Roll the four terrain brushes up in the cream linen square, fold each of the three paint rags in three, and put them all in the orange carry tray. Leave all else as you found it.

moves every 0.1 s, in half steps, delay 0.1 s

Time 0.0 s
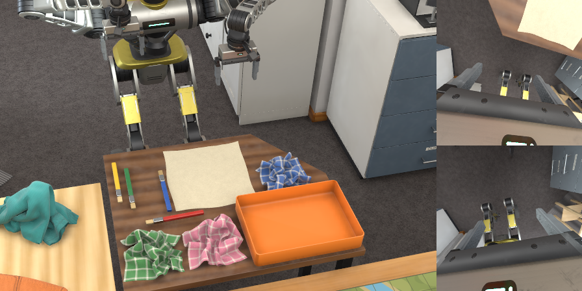C543 R428793676500600500404500474110e358752686 L520797650500600500404500473110e544754717

hold
B504500505
B515500518
B529501536
L503504498 B542502552
R503500498 L504502499 B550503562
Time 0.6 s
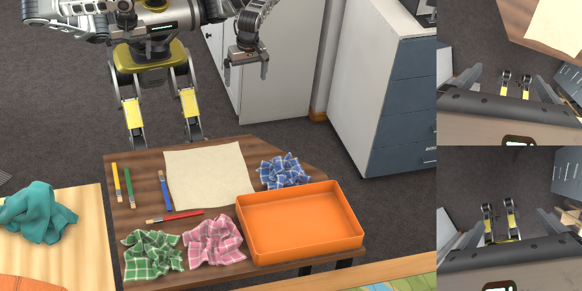C543 R437793667500600500406500467110e364752675 L530797648500600500406500466110e548754717

B553503565
R503500500 B551503563
B545502556
B535502544
B521501527
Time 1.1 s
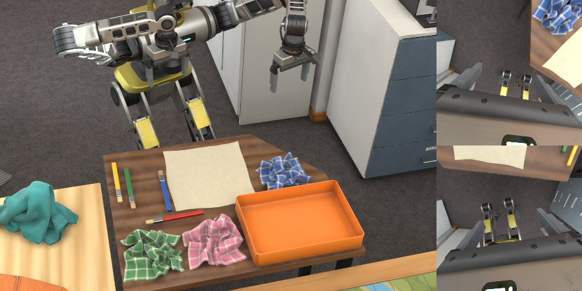C543 R469793642500600500416500446110e396752634 L564797645500600500416500446110e565754716

R496500501 B509500507
L496498501 B509500488
B521499470
L501504494 B536499454
R499502496 B547498442
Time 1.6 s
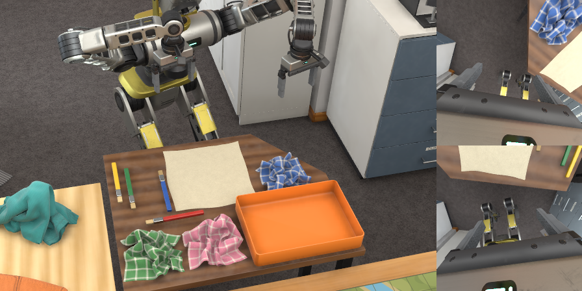C543 R471793635500600500414500448110e402752625 L567797635500600500415500448110e570754709

L498500497 B552497435
B552497435
B548497441
B539498452
B527499466
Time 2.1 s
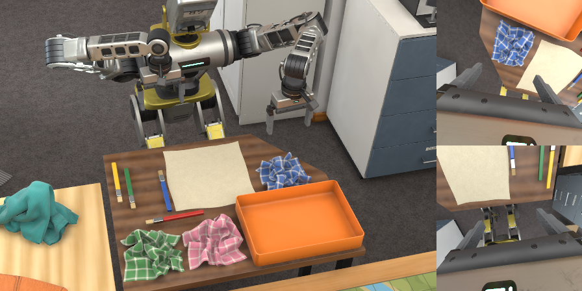C543 R462793611500600500405500469110e393752619 L555797589500600500405500469110e576754661

B512500484
R502498503 L503498505
hold
hold
hold
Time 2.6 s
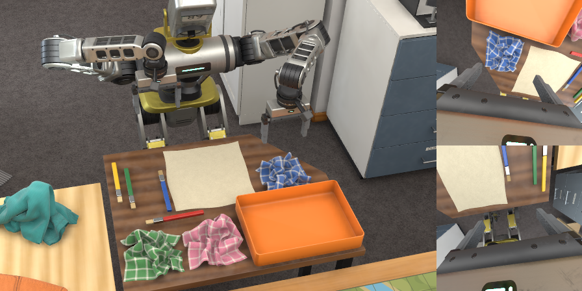C543 R460793607500600500404500474110e390752617 L553797582500600500404500473110e576754648

hold
R485504489500500500491
R467512474500502500470
R447524456
R434534444500502500460
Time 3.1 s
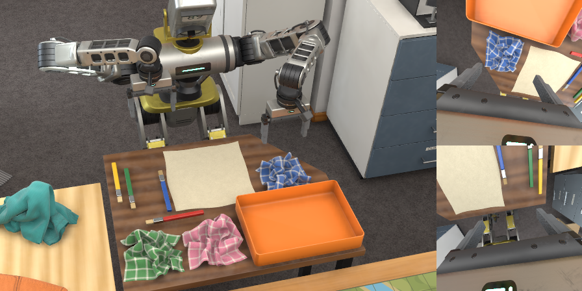C543 R456795604500600500403500474110e388754617 L553797581500600500404500473110e576754649

R430544442500502500460e451548510
R432550445500502500460
R440554449498502501465
R447558452498502501467
R456562458
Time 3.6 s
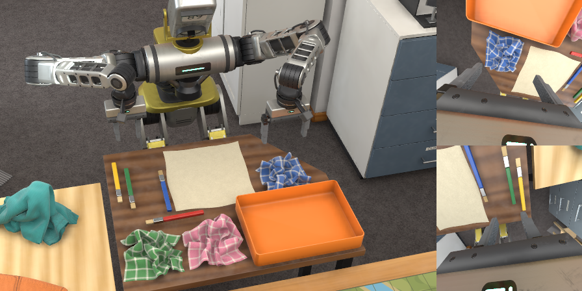C543 R438808589500600500403500476037e376768619 L553797581500600500404500473110e576754649

R459566463500500500492
R464574466
R472580471498500501497e486530505
R483568480e491518504
R489546488
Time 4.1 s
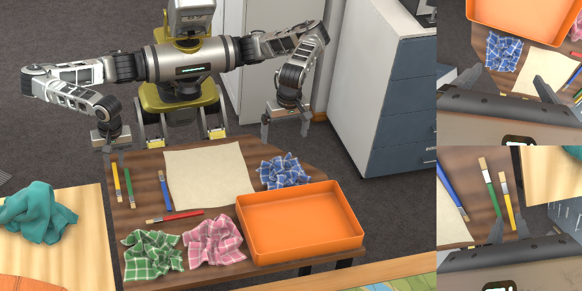C543 R429828580500600500403500476026e370778620 L553797581500600500404500473110e576754649

R494522495
R499506498
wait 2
R500500500
R503504500
R503508500
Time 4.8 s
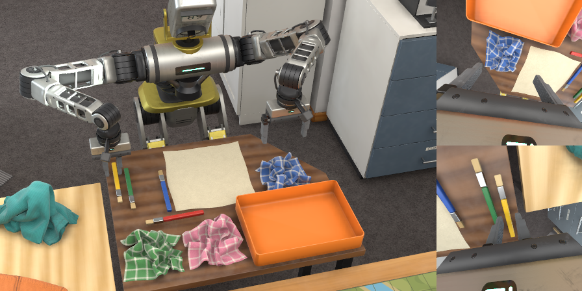C543 R428832578500600500403500476026e369780620 L553797581500600500404500473110e576754649

R503512500
R503512500
R503510500
R504510502500502500500
R503512500
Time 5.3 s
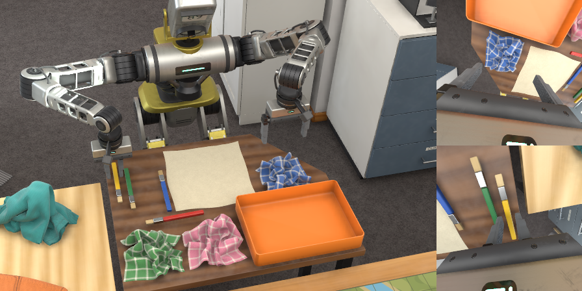C543 R429835579500600500403500476026e370781620 L553797581500600500404500473110e576754649

R501512502
R500512500
R500510500
R502510499
R503512500
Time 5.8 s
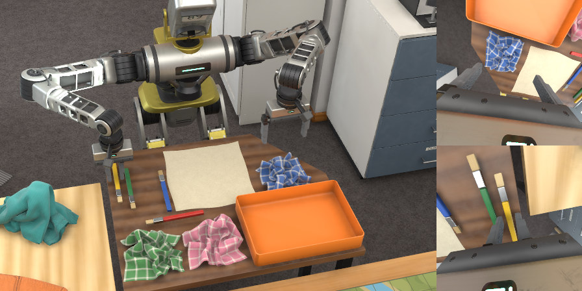C543 R429838579500600500403500477026e370781620 L553797581500600500404500473110e576754649

R500512500
R500512500
R500512500
R500510500
R500508500
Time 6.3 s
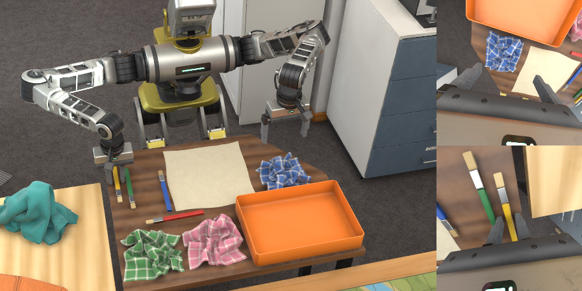C543 R429841579500600500403500477026e370782619 L553797581500600500404500473110e576754649

R500508500
R500506500
R500506500
R500506500
R500506500
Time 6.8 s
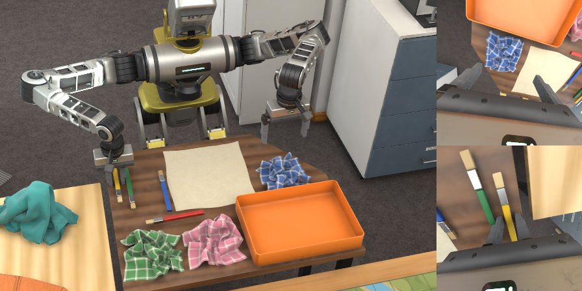C543 R429843579500600500403500477026e370783619 L553797581500600500404500473110e576754649

R500506500
R500508500
R500500500
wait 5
R498498501
R498496501500500500496
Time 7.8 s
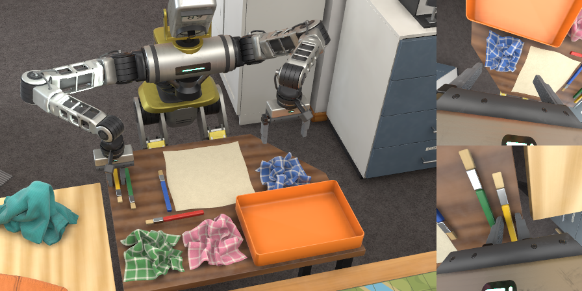C543 R429843579500600500403500477026e370783619 L553797581500600500404500473110e576754649

hold
R500498500500500500496
R500500500
R500500500500500500496
hold
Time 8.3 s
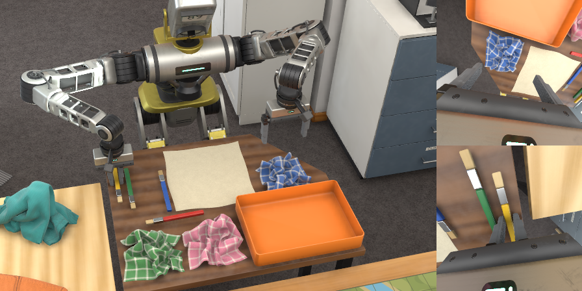C543 R429842579500600500403500477018e370783619 L553797581500600500404500473110e576754649

R500500500500500500496
hold
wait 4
R500490500
R500478500
R501466502
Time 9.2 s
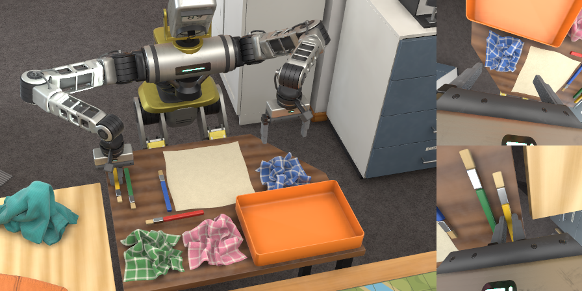C543 R429842579500600500403500477013e370783619 L553797581500600500404500473110e576754649

R503462500
R516464501500508500500
R532468500500518500500
R547474501500526500500
R557480501500532500500
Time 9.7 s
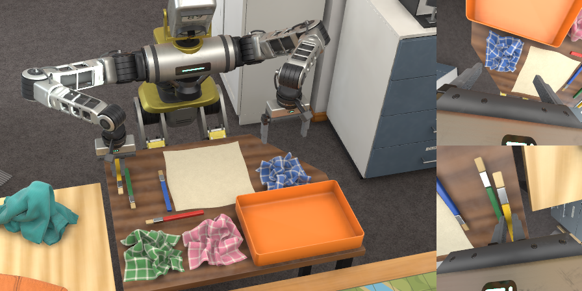C543 R432833579500600500401500483013e372780618 L552797581500600500404500473110e576754649

R559488500500534500500e540470470
R556492500500534497500e539470475
R552496500500532497500
R548500503500530500500
R549502500500530500500
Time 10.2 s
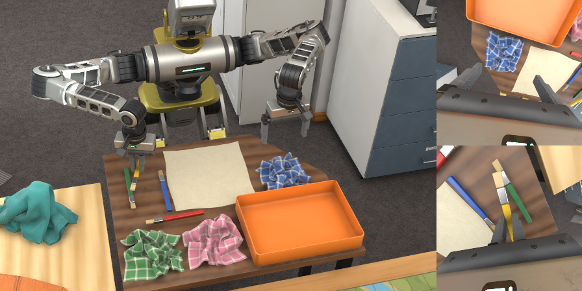C543 R447829579500600500401500514013e382772610 L553797581500600500404500473110e576754649

R549500500500530500500
R549500500500530500500
R549502500499532498500
R549502500499532498500
R548502498500530500500
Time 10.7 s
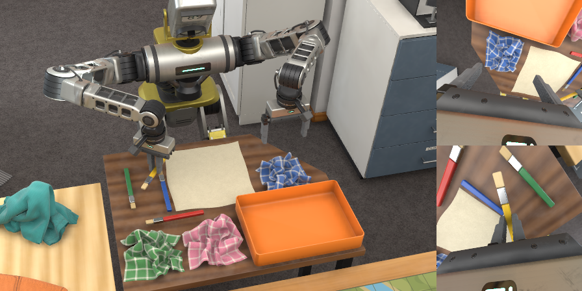C543 R461830579500600500409500542013e393768604 L553797581500600500404500473110e576754649

R548502498500530500500e546484485
R548502498500532500500e545484488
R549502500500532500500e544486489
R547504501500530500500
R544502501499528498500
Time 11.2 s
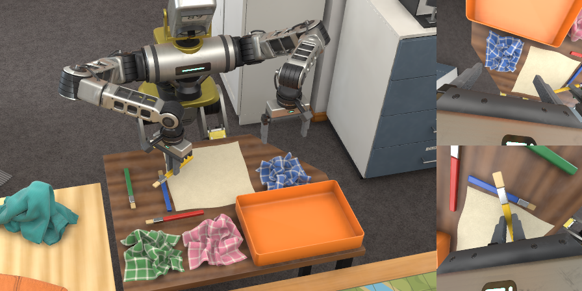C543 R474830579499600500425499566013e406765600 L553797581500600500404500473110e576754649

R544504501499528498500
R544504501500528500500
R542504500502528499500
R540504501502528499500
R538506502499526498500
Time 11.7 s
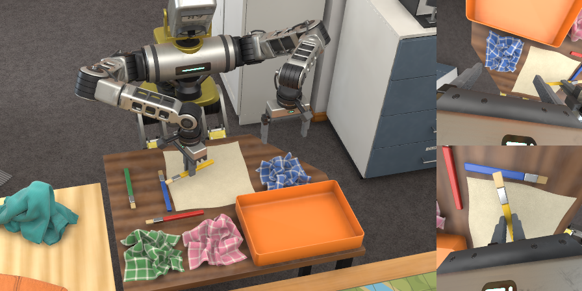C543 R486831579500600500446500584013e417763598 L553797581500600500404500473110e576754649

R537506504497524500500
R535506505500524500500
R535510505500524500500e537496501
R533514506500522500500e536496502
R529526506500518500500
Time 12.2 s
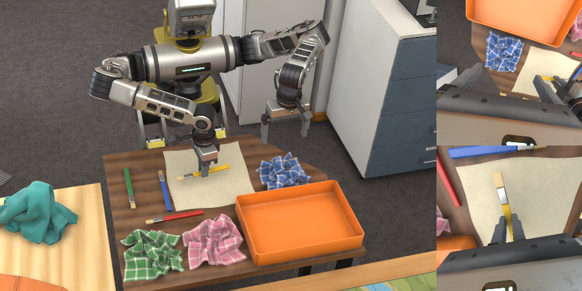C543 R496833580500600500467500594013e427763597 L553797581500600500404500473110e576754649

R522538504500516500500
R514538502
R504526502
R498514501
R499506498
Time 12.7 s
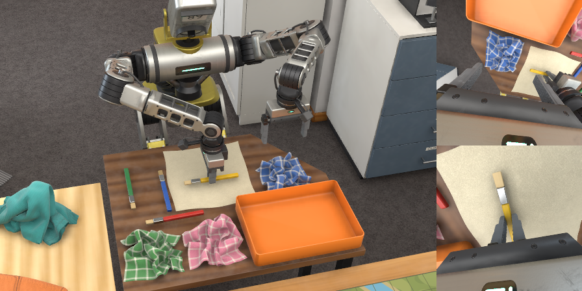C543 R501841581500600500478500597013e433765596 L553797581500600500404500473110e576754649

hold
R500500500
R500500500500502500500
hold
hold
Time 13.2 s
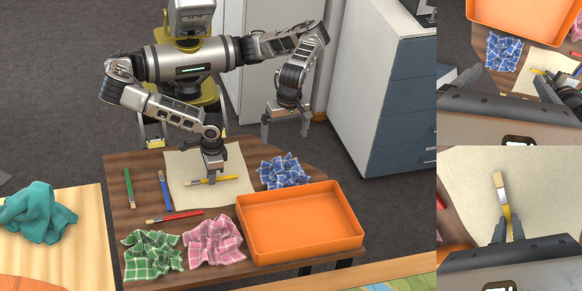C543 R501842581500600500478500598013e433766596 L553797581500600500404500473110e576754649

R500500500500500500513
hold
hold
hold
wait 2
R498490501
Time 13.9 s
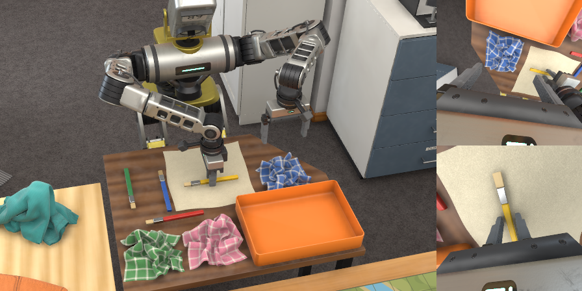C543 R501842581500600500479500598026e433766596 L553797581500600500404500473110e576754649

R498480501
R500470500
R500466500500498500500
R489468498500490500500
R476474497500482500500
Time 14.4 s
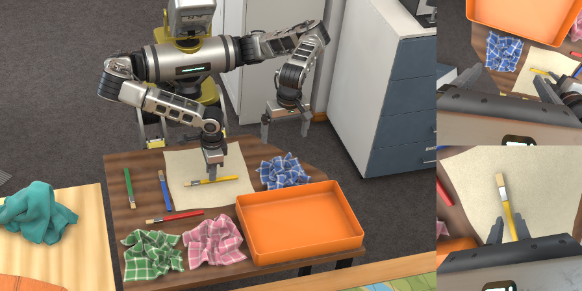C543 R500835581500600500477500597026e432764597 L553797581500600500404500473110e576754649

R463480496500474500500
R453484496500466500503
R452488495500464500500
R454494493500466500500e457498505
R457498494501470502500
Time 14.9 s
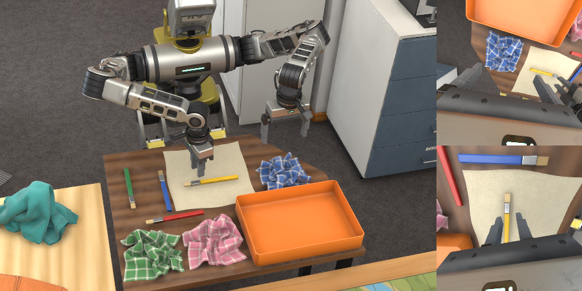C543 R489831580500600500451501587029e422763597 L552797581500600500404500473110e576754649

R459500494501470502500
R461500496500470500500
R459500494500470500500
R459502494500470500500
R459502494500470500500
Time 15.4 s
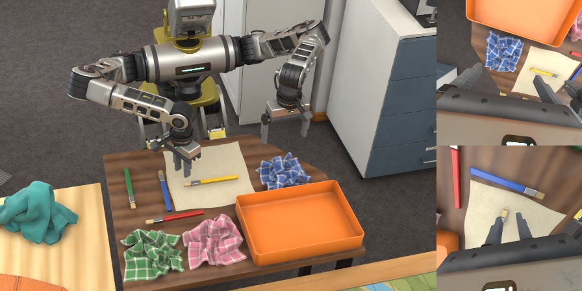C543 R478830579500600500428500570029e411764599 L553797581500600500404500473110e576754649

R459502494500470500500
R459500494500470500500
R459502494501470502500
R460502492501470502500
R461502493500470500500
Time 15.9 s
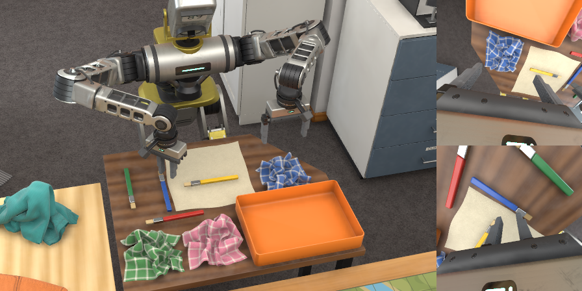C543 R467831577500600500412500547029e400768601 L553797581500600500404500473110e576754649

R459502494498470501500
R461502493498470501500e469506515
R462502495500470500500e472504515
R462502495500472500500
R462504495500472500500
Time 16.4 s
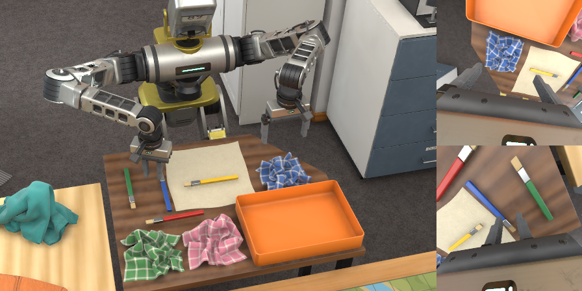C543 R456832575500600500402500520029e392770604 L553797581500600500404500473110e576754649

R464504494500472500500
R464504494501474502500
R465504495501474502500
R465506495500476500500
R465510495500476500500
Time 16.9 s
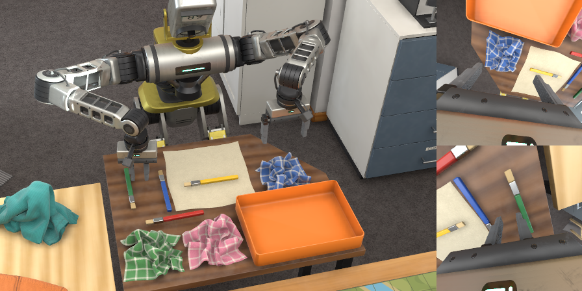C543 R447833574500600500400500495029e384774608 L553797581500600500404500473110e576754649

R466516497500476500500
R473526497500480500500
R480532497498486501500
R489532498
R497524500500498500500
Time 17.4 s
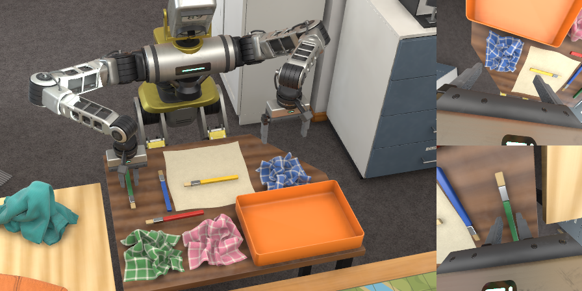C543 R439839573500600500403500477029e378779611 L553797581500600500404500473110e576754649

R500516500
R500508500
hold
hold
R500500500500500500496
hold
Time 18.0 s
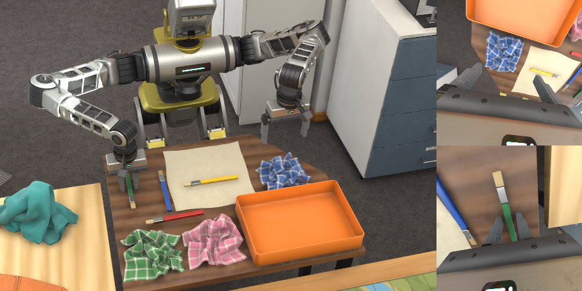C543 R439842573500600500403500477029e378780611 L553797581500600500404500473110e576754649

R500500500500500500496
hold
R500500500500500500496
hold
R500500500500500500496
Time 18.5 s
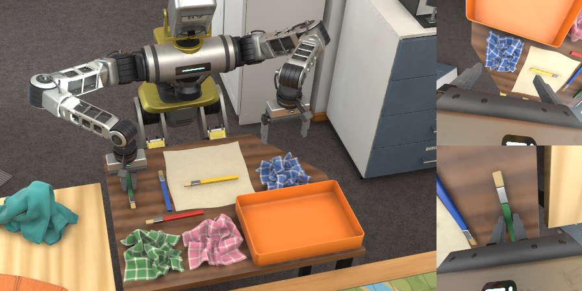C543 R439842573500600500403500477017e378780611 L553797581500600500404500473110e576754649

hold
R500500500500500500496
hold
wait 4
R500492500
R500480500
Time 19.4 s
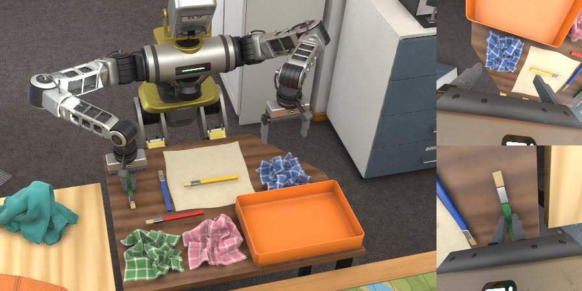C543 R439842573500600500403500477013e378780611 L553797581500600500404500473110e576754649

R502468499e502482503
R503464500500502500500
R514466502500508500500
R526470506500516500500
R543474509500526500500
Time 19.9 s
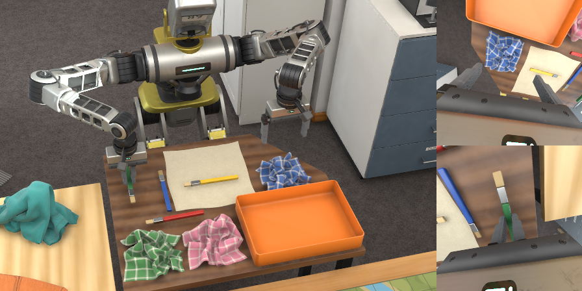C543 R440834573500600500402500479013e379777611 L552797581500600500404500473110e576754649

R551480510500534500500
R552486512500534500500
R550492512500532500500
R546496509502532499500
R542500507502530499500e532482487
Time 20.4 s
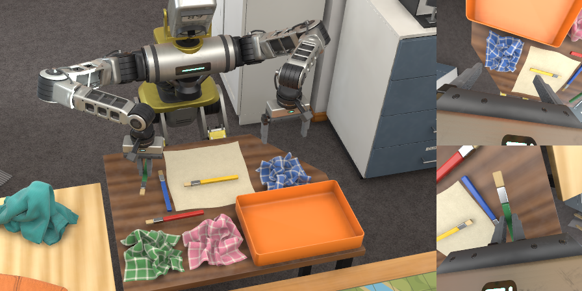C543 R453829576500600500400500507013e388772606 L553797581500600500404500473110e576754649

R539502507500530500500
R539500507499530498500
R539500507499530498500
R539500507500530500500
R540500508500530500500
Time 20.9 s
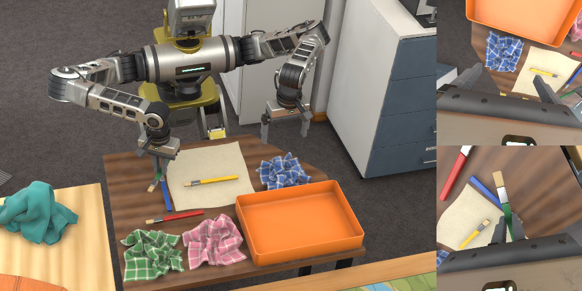C543 R464829578500600500407500535013e397768602 L552797581500600500404500473110e576754649

R537502508500532500500
R537502508500532500500
R537502508500530500500
R536502506499530498500e534486496
R536502506500530497500e534486496
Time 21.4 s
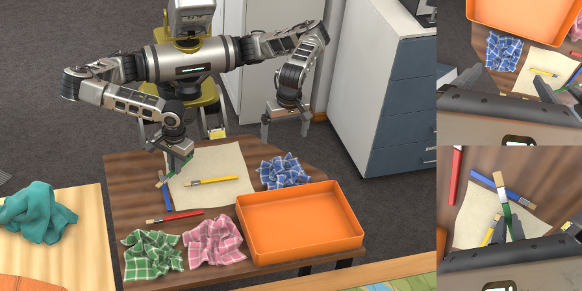C543 R475830580499600500421500561013e406765600 L553797581500600500404500473110e576754649

R536500506502530499500
R535502507500530500500
R533504506500528500500
R533502506500528500500
R533502506500526500500
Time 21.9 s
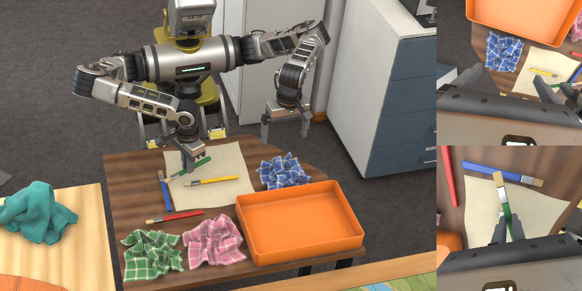C543 R484830582500600500441500581013e415762598 L553797581500600500404500473110e576754649

R533504506500526500500
R532504507500526500500
R532504507500524500500
R531506505500522500500
R529510506500522500500
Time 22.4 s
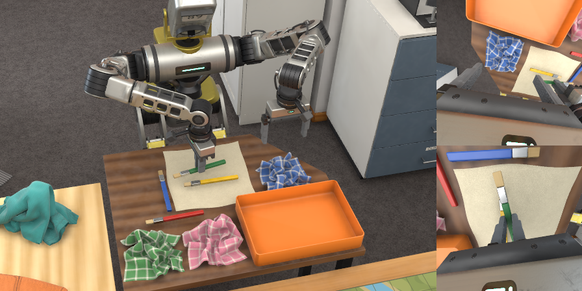C543 R493831583500600500462500593013e424761598 L553797581500600500404500473110e576754649

R529520506499520498500
R526530506499518498500
R515530504e520506498
R506524501e512504499
R500514500500500500500
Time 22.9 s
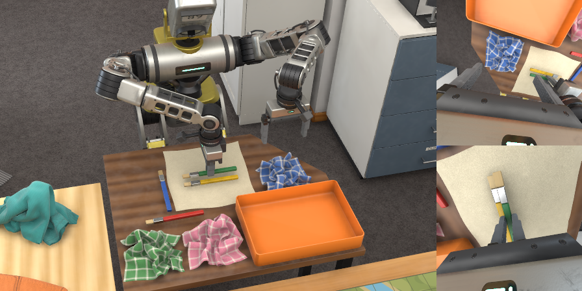C543 R500837585500600500478500598013e432763597 L553797581500600500404500473110e576754649

hold
R500502500
hold
hold
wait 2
R500502500500500500510
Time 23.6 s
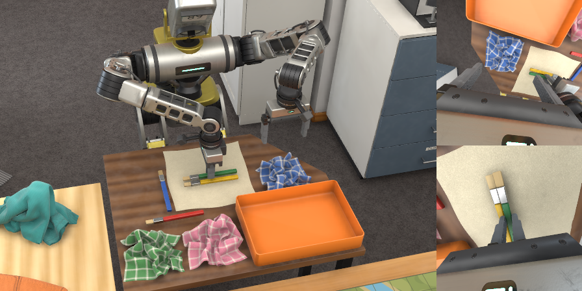C543 R500839585500600500478500598013e432763597 L553797581500600500404500473110e576754649

R500502500500500500508
hold
hold
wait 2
R500492500
R500484500
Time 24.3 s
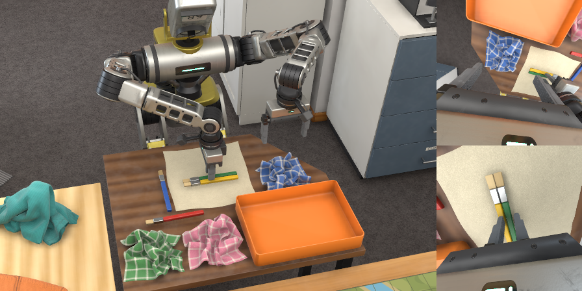C543 R500839585500600500478500598021e432763597 L553797581500600500404500473110e576754649

R500476500
R497474500
R493476497500506500500
R489484495500514500503
R483488493500522500500
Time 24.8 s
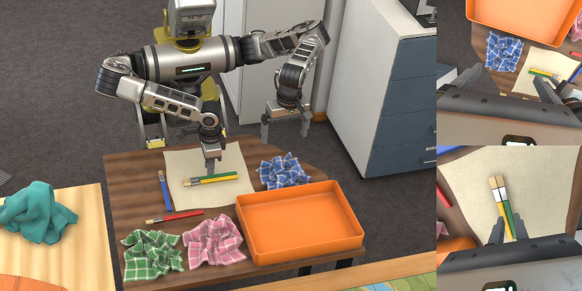C543 R499833585500600500481500598021e431761598 L553797581500600500404500473110e576754649

R476490490500528500500
R470492489500532500500
R469494490500534500500
R469496487501536502500
R469496487501536502500
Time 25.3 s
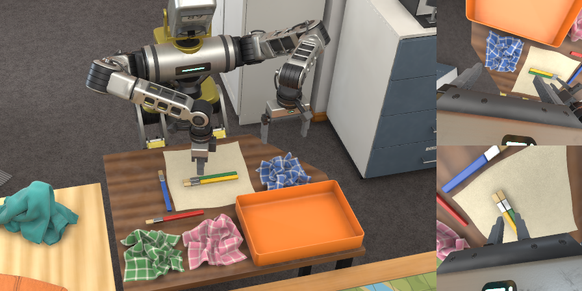C543 R492831582500600500509500600024e425759599 L553797581500600500404500473110e576754649

R473498490500532500500e481488508
R476500490500530500500e482488510
R479498491500530500500
R477500492500530500500
R477500492500528500500
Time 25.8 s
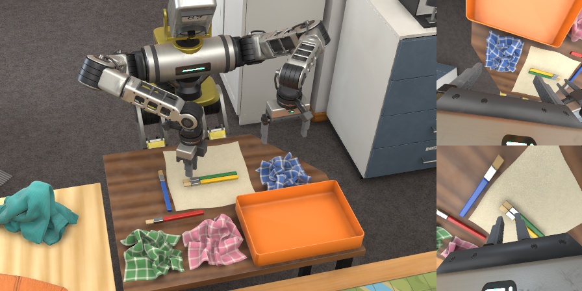C543 R485831579500600500539500592024e420756601 L553797581500600500404500473110e576754649

R477502492500528500500
R479502491500530500500
R477502492500530500500
R477502492500528500500
R479500491500528500500
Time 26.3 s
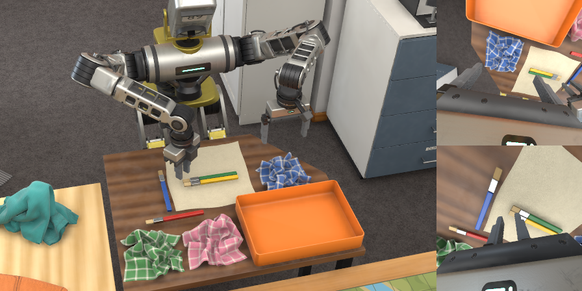C543 R479831577500600500562500578024e415756603 L553797581500600500404500473110e576754649

R479502491500530500500e479510498
R480502492500530500500e480512497
R480504492500528500500e483506500
R480504492500528500500e483508500
R480504492500528500500e480516497
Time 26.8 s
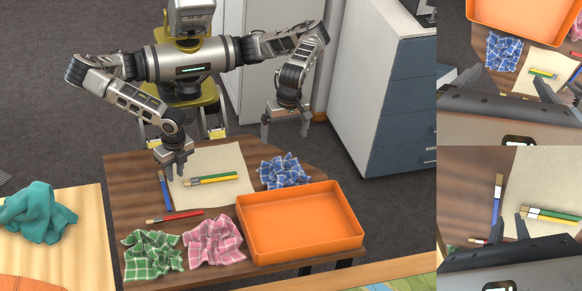C543 R473832574500600500581500558024e410757603 L553797581500600500404500473110e576754649

R481504491500526500500e484512499
R481504491500526500500e488504501
R483506493500526500500e490502502
R483512493500526500500e486512498
R484518492500526500500e485522493
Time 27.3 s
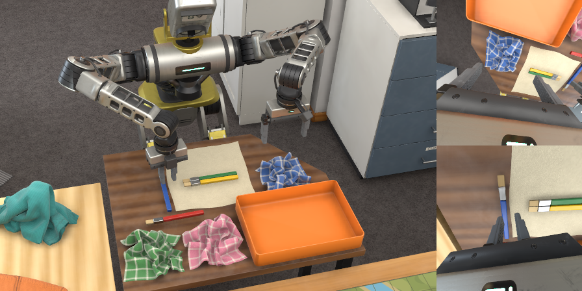C543 R468833572500600500593500536024e406759603 L553797581500600500404500473110e576754649

R488526494500520500500e490522492
R490532497500514500500
R496530498
R500524500
R501516502
